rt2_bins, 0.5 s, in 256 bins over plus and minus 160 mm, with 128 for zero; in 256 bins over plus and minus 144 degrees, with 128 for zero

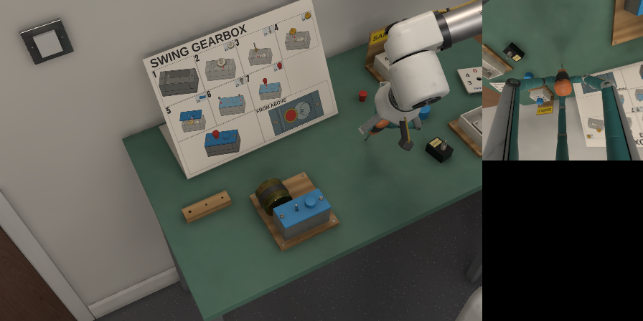R 539 -181 159, 46 -19 -87, 73 64 25, 24, tips 0 -21 198, 17 12 199, -12 6 198. Base. Camera -60 374 1055, 57 -22 -79, -44 -89 -7

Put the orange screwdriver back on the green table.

0 115 133 114 127 127 128 241 128 121 132 135 133 133 120 132 133 128 128 128
